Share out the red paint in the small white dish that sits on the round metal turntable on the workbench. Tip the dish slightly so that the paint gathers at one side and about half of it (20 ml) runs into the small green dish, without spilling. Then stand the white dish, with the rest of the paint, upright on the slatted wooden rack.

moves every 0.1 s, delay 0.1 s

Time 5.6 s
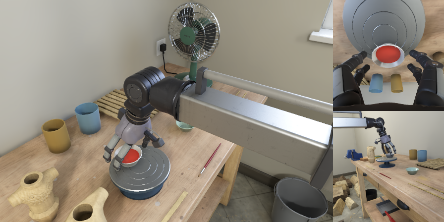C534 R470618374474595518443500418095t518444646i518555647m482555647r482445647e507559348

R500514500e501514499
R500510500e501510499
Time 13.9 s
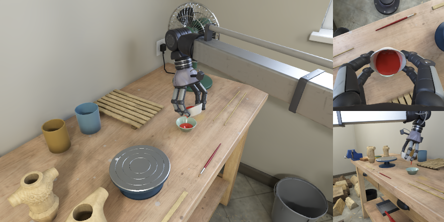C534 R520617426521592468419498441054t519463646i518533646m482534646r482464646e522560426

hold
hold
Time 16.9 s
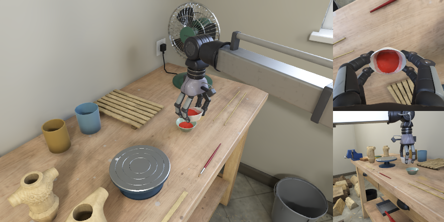C534 R521622427494600502420497440054t519463646i518533646m482534646r482464646e539560405

R501496499512500509500
R500496500510500508500
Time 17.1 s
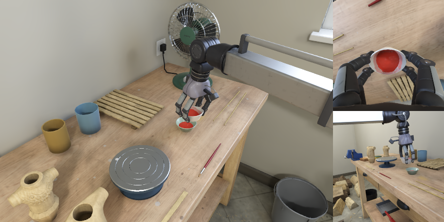C534 R521621427490599509420497440054t519463646i518533646m482534646r482464646e541560402

R500496500507500506500
R500497500505500504500
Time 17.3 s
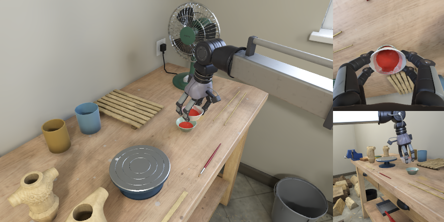C534 R520620427484598516421497439054t519463646i518533646m482534646r482464646e545560398

hold
R500499500
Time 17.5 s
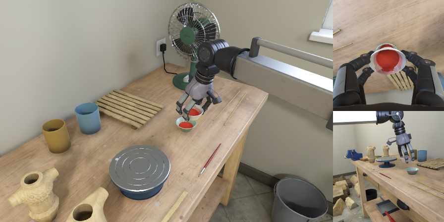C534 R520620427482597518421497439054t519463646i518533646m482534646r482464646e546560396

hold
hold
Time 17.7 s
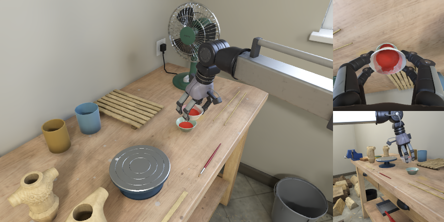C534 R520619427482597519421497439054t519463646i518533646m482534646r482464646e547560395

hold
hold
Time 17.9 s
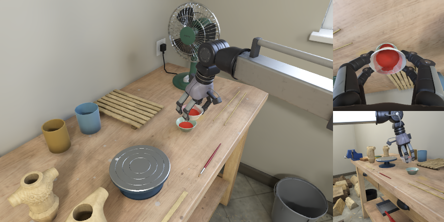C534 R520619427482597519421497439054t519463646i518533646m482534646r482464646e546560396

hold
hold
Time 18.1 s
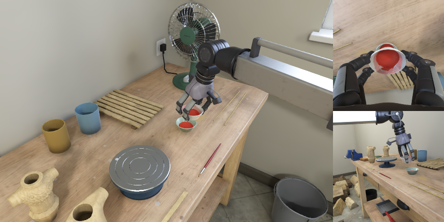C534 R520620427482597519421497439054t519463646i518533646m482534646r482464646e546560396

hold
hold
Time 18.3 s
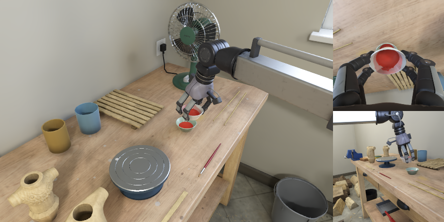C534 R520620427482597519421497439054t519463646i518533646m482534646r482464646e546560396

hold
hold
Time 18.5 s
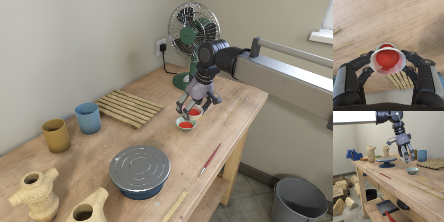C534 R520620427482597519421497439054t519463646i518533646m482534646r482464646e546560396

R495500502
R489500505
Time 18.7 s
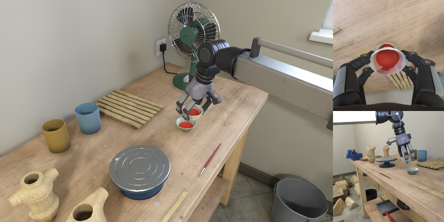C534 R520620427482597519421497439054t519463646i518533646m482534646r482464646e546560396

R480500509500499500500
R472500513
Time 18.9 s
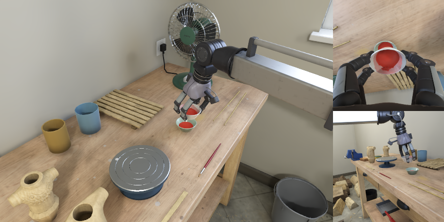C534 R517620428482597518421497439054t519463646i518533646m482534646r482464646e545560397

R464500516500498500500
R459500519500498500500
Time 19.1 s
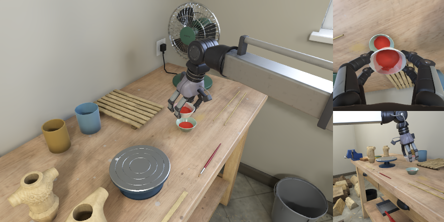C534 R511619431482597518421497438054t519463646i518533646m482534646r482464646e540560399

R457500520501498500500
R455499520501498500500
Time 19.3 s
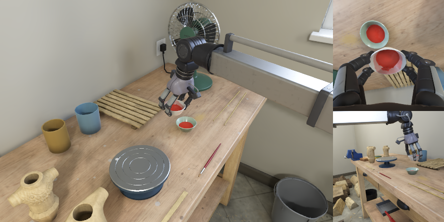C534 R503620435482597518422497437054t519463646i518533646m482534646r482464646e532560403

R454500519500497501500
R455500520500497501500
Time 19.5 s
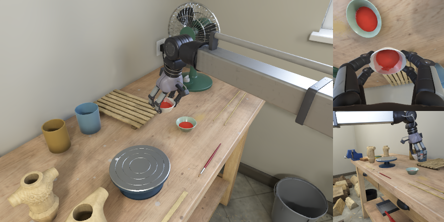C534 R493619439481597518423497436054t519463646i518533646m482534646r482464646e523560408

R456500520
R457500519500498500500
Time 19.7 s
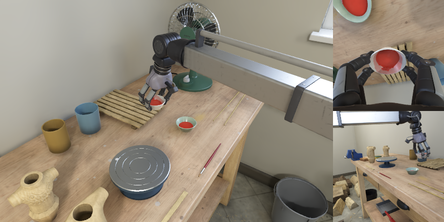C534 R484619443481596518425497434054t519463646i518533646m482534646r482464646e514560412

R461500517500498500500
R467500515500498500500
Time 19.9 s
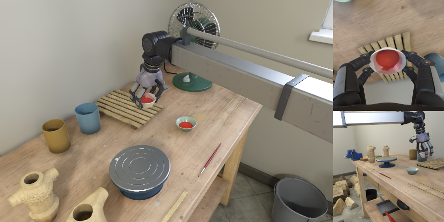C534 R475619447481597517426497433054t519463646i518533646m482534646r482464646e506560417

R476500511
R485499507
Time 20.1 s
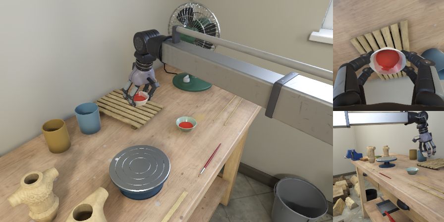C534 R469620450480597517426497432054t519463646i518533646m482534646r482464646e499560420

R493499503
hold
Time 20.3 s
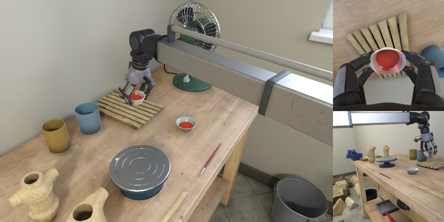C534 R466620451480597517426497432054t519463646i518533646m482534646r482464646e495560422

hold
hold
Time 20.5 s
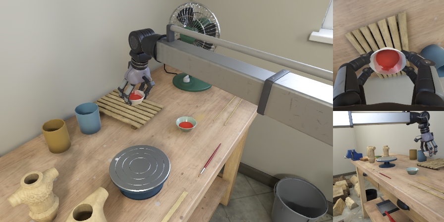C534 R466619451480597517426497432054t519463646i518533646m482534646r482464646e495560422

R500501500
R500505500e500506499
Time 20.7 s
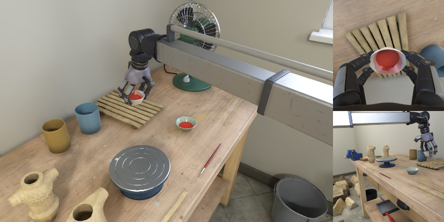C534 R466619451480597517426497432054t519463646i518533646m482534646r482464646e495560422

R500513500e500514499
R500522500e499520500
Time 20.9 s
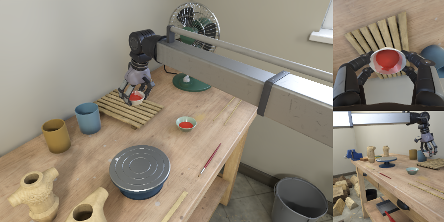C534 R466621451480597517426497432054t519463646i518533646m482534646r482464646e495561422

R500527500e499524500
R500527500e499524500
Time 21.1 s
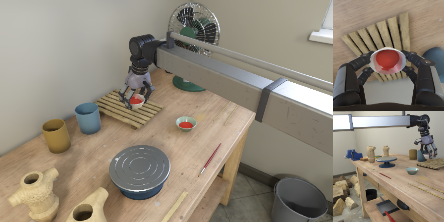C534 R466625451480597517426497432054t519463646i518533646m482534646r482464646e495565422

R500523500e500523499
R500517500e501518499
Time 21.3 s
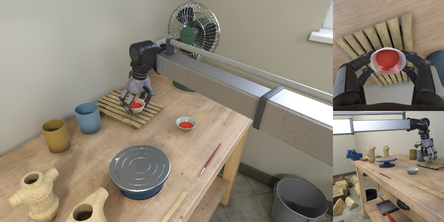C534 R466630451481597517426497432054t519463646i518533646m482534646r482464646e495570422

hold
hold
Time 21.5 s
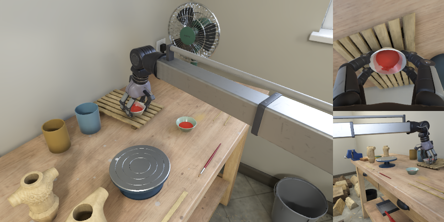C534 R466634451480597517426497432052t519464646i518532646m482534646r482465646e495574422

hold
hold
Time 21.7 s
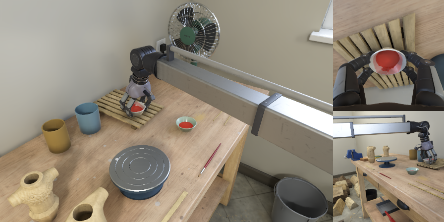C534 R466633451480597517426497432052t519464646i518532646m482534646r482465646e495574422

Rt500503500i500492499m500492499r500509499
Rt500501500i500497500m500497500r500504500
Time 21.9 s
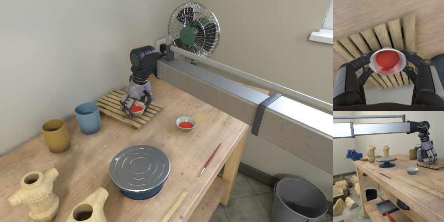C534 R466633451480597517426497432052t519464646i518532646m482534646r482465646e495574422

Rt500499500i500501500m500501500r500499500
Rt500499500i500501500m500501500r500499500
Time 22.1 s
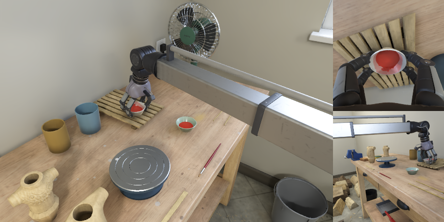C534 R466633451480597517426497432054t519463646i518533647m482534646r482464646e495574422

Rt500498500i500502500m500502500r500498500
Rt500498500i500502500m500502500r500498500
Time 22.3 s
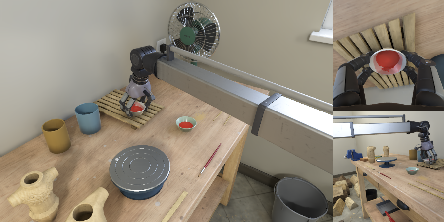C534 R466633451480597517426497432055t519463646i518534647m482535646r482463646e495574422

Rt500495500i500505500m500505500r500495500
Rt500490500i500513500m500511500r500490500
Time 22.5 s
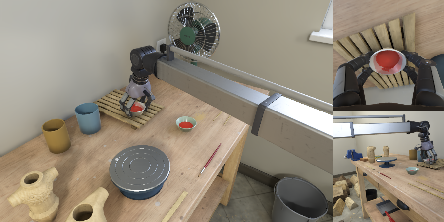C534 R466633451480597517426497432059t519461646i518535647m482537646r482462646e495574422

Rt500485501i500517500m500516500r500486500
Rt500486501i500518500m500516500r500485500
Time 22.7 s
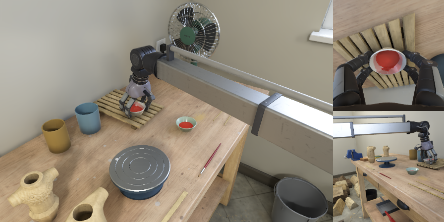C534 R466633451480597517426497432071t519455646i518542647m482542647r482457647e495574422

hold
hold
